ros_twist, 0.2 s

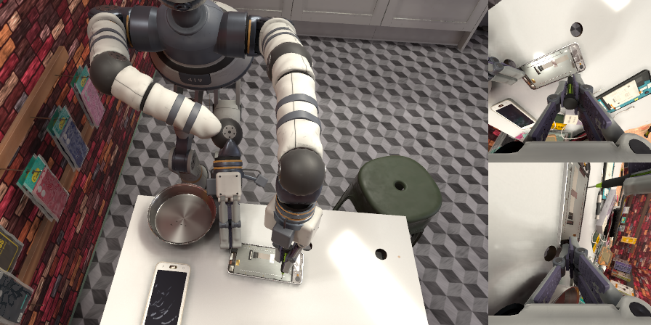R 579 156 23, 82 11 -56, 55 8 83, 0. L 631 267 92, 17 1 -99, 43 90 8, 11. Camera 891 196 745, -59 -3 -81, -8 100 2

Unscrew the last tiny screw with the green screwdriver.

right_twist: {linear: {x: 0.000, y: 0.000, z: -0.005}, angular: {x: 0.00, y: 0.00, z: 0.00}}
right_gripper: {position: 0.000}
left_twist: {linear: {x: -0.005, y: 0.002, z: -0.001}, angular: {x: 0.35, y: 0.03, z: -2.06}}
left_gripper: {position: 0.000}
